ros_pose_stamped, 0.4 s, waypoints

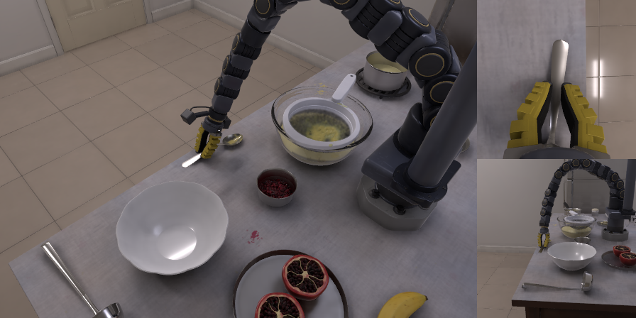R 420 219 23, 5 44 -90, 99 -13 -1, 6. Camera -99 619 651, 49 -50 -71, -70 -71 2
pose: {position: {x: 0.4200, y: 0.2193, z: 0.0227}, orientation: {x: -0.734, y: -0.639, z: -0.167, w: 0.155}}
gripper: {position: 0.0060}

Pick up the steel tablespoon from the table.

pose: {position: {x: 0.3424, y: 0.2305, z: 0.0915}, orientation: {x: -0.599, y: -0.732, z: -0.202, w: 0.256}}
gripper: {position: 0.0003}
